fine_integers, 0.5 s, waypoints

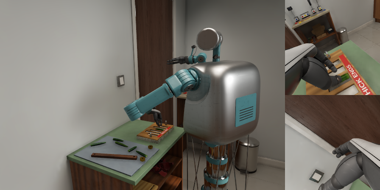R 464 -28 507, 37 93 -3, 90 -37 -23, 96, tips 15 -12 123, 21 106 124, 4 106 125. L 376 150 72, -31 -15 -94, -43 90 0, 4, tips 16 -33 124, 16 -60 125, 6 -44 72. Base. Camera -719 957 615, 83 -51 -23, -53 -85 -4
46369,-2822,50668,-15768,-8172,-13043,9600,1502,-1202,12308,2122,10562,12425,404,10632,12533,37581,14962,7209,6219,-27248,1159,362,1566,-3311,12388,1594,-5969,12514,633,-4377,7236,0,0,0

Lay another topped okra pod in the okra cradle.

46343,-2818,50685,-15764,-8175,-13045,9600,1500,-1198,12309,2123,10560,12426,403,10630,12534,37572,14968,6798,6235,-27256,1163,501,1458,-3230,12393,1578,-6149,12510,605,-4369,7408,-18,-10,1
